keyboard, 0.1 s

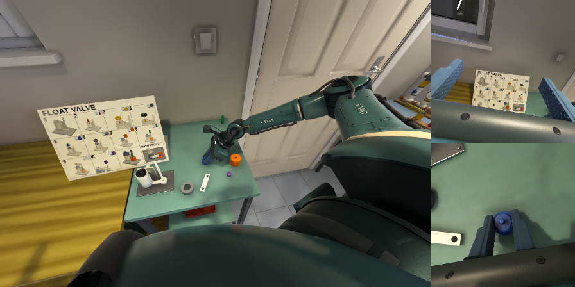R -43 515 413, -59 81 -1, -2 0 100, 24. L -435 -29 -38, -13 7 99, 99 1 13, 110. Base. Head -30 45. Camera 536, 0 71 70, 100 0 0

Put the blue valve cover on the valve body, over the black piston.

R> a1 r5 s1 x7
